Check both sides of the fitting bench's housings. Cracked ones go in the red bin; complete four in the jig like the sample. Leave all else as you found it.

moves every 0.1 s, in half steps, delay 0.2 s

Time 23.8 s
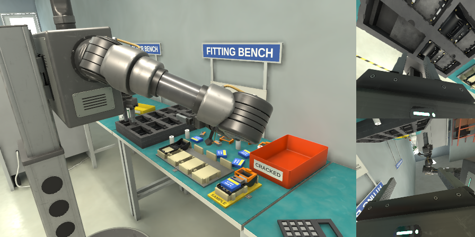C520 R503586500442500582418500442110e533553384 L419615573500600499579500439043e382517615

L472498524500518500500
L487500513
L494500506500504500500
hold
hold
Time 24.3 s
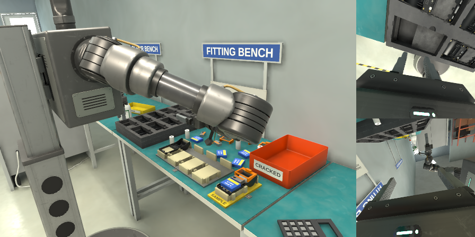C520 R503586500442500582418500442110e533553384 L410615582500600499566500425043e368517615

hold
B499500498
B495500490
B490500478
L501498497 B484501465
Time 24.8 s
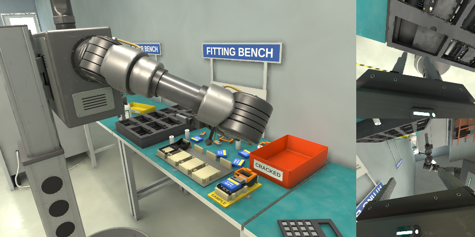C520 R503586499442500582418500442110e532553383 L410615582500600500565500424043e369517615

R499498494 B480501454
B475501444
L502500499 B471502437
B468502429
R499498498 B465503424
